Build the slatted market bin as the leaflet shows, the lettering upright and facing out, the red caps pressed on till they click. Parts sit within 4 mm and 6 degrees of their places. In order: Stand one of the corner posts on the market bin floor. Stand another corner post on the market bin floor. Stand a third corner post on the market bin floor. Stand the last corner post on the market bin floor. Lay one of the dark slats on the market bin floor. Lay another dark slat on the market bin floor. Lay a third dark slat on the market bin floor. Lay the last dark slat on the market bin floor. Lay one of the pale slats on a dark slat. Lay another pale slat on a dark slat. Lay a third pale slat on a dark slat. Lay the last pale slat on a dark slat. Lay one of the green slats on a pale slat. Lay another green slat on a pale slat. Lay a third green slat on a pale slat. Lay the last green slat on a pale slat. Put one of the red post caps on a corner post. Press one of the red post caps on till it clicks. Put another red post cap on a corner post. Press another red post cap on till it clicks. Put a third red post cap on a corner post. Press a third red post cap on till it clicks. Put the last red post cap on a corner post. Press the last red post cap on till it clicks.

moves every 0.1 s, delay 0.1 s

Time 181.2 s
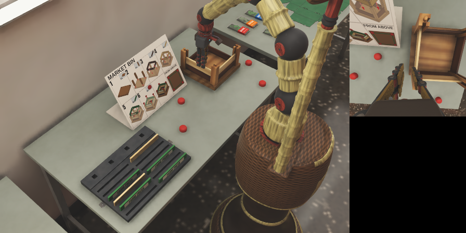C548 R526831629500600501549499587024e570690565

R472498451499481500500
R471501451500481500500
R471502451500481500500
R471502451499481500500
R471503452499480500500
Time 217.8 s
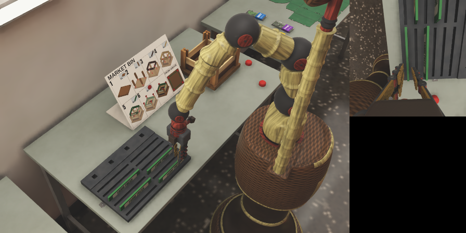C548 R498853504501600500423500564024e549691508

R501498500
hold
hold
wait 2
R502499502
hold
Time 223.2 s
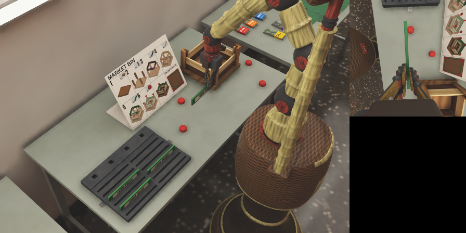C548 R536822590500600500423500564007e584675538

R525488554
R525488554
R525489554
R525489554502499498500
R525488553
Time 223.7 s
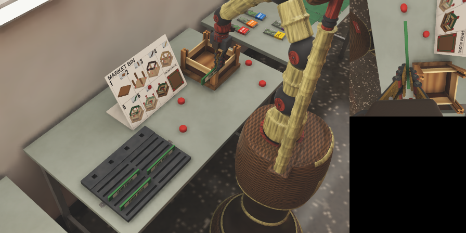C548 R550816620501600501423500563007e586677550

R525489553
R525490553
R524494552
R523497551
R520503544
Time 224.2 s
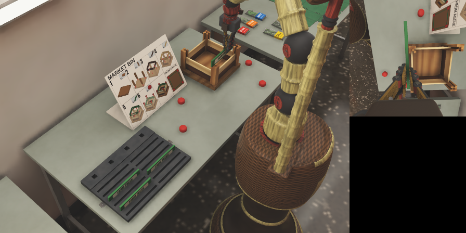C548 R562813647502600502422500563007e588683565

R517509537
R512515524502500499500
R506518513
R502515504
R501510500
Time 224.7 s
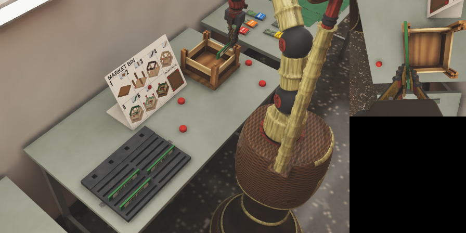C548 R567820659503600502422501563007e588689575

R500504499
hold
hold
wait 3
R500498497
hold
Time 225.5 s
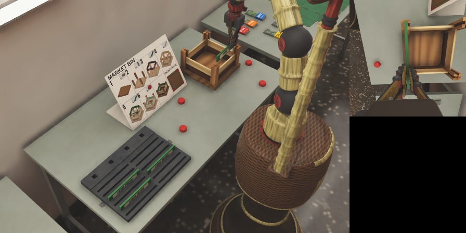C548 R567822659503600503422500563007e588690575

hold
hold
hold
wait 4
R501502498
R502506499
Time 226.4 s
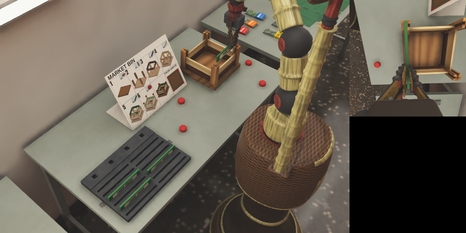C548 R567822659503600503422500563007e588690575

R502508499
R501506500
R500505499
R500504498
R500503497
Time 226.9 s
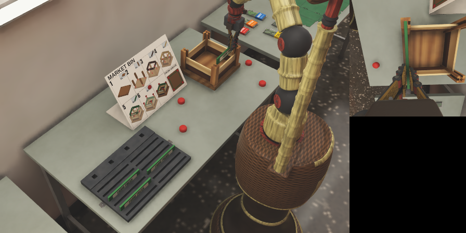C548 R567827659503600503422500563007e588692577

R500502497
R500502498
R500503498
R500504499
R500504499
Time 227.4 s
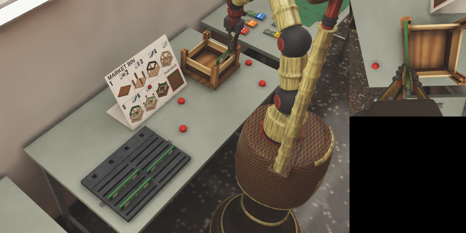C548 R567829659503600503422500563007e587693578

hold
hold
hold
hold
R501506499499500502500
R501513500497500503500
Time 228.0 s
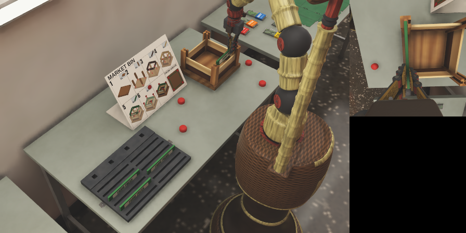C548 R567832659501600502422500563007e587694579

R502517500
R501514500499500501500
R500510498
R500505497500500500513
R500501498
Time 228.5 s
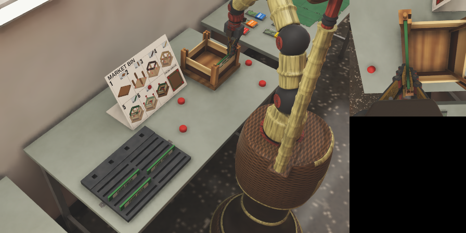C548 R567838659500600500422500563007e587698583

hold
hold
hold
hold
hold
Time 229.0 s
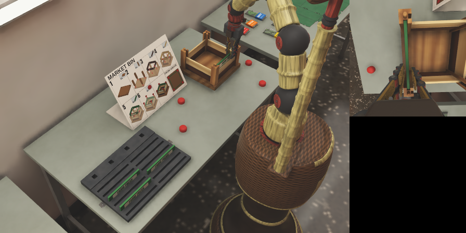C548 R567838659500600500422500563020e587698584

hold
R500486498
R500474498
R497464494
R494465485500500500504
R485471471
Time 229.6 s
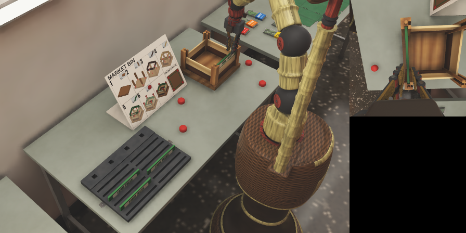C548 R566827657500600500422500563020e588692577

R477481458
R472492450
R471497448
R471502447
R471504448
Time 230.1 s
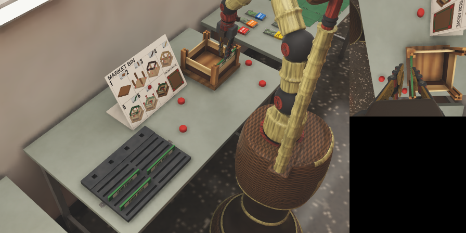C548 R553823633501600501422500563024e584683561

R471506448
R471506447
R471506447499501501500
R471506447
R470506447
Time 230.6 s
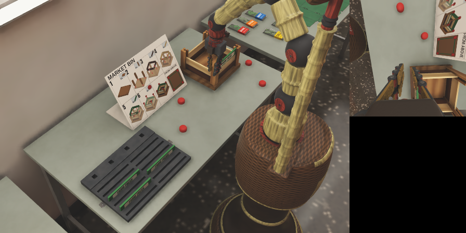C548 R536827604501600500423500564024e579680549

R470506447
R470506448
R471506447
R471506448
R471506448
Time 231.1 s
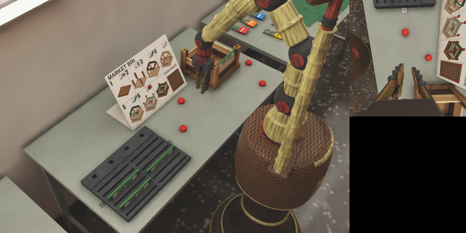C548 R521830577501600501423500564024e574679538

R470506448
R470506448
R471507448499500501500
R472507448
R471506448
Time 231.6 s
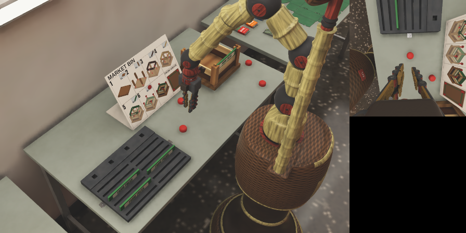C548 R506834551501600501423500564024e566680529

R471506448
R471508449
R472510449
R473512452
R475515456
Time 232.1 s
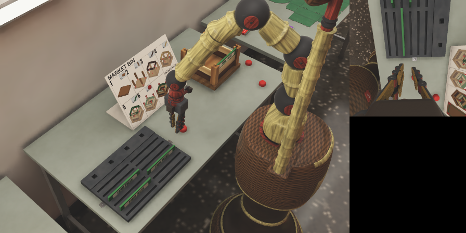C548 R493838528501600501423500564024e555685519

R479519464
R483522471
R490523482499501501500
R495521491
R499516498
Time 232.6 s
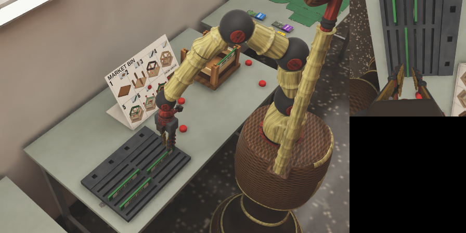C548 R485850515501600501424500564024e544693513

R501510500
hold
R501500500
hold
hold
hold
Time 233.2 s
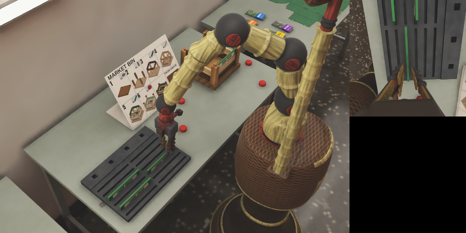C548 R485853514500600501424500564024e542695513

hold
R502498502
R502498503
hold
hold
hold
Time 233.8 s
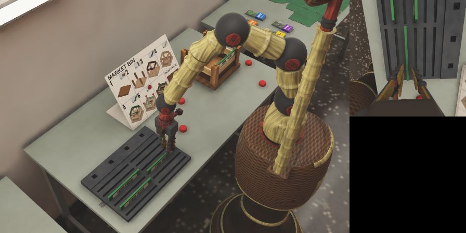C548 R485853515500600501424500564024e542694514

R502509500
R502519500499500500500
R502523500499500499500
R500518501
R502510500
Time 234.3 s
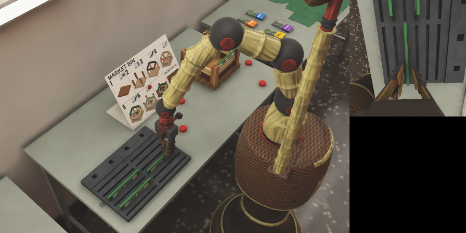C548 R485861515501600500424501564024e537700514

hold
R502498500
R501498501500500501476
hold
R501498500500500500500
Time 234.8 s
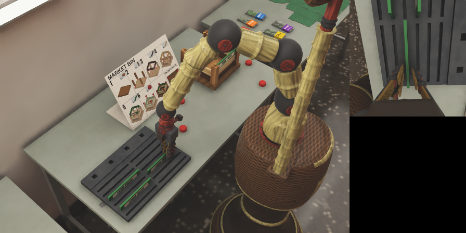C548 R486862515500600500424500564024e536701514

hold
hold
hold
hold
hold
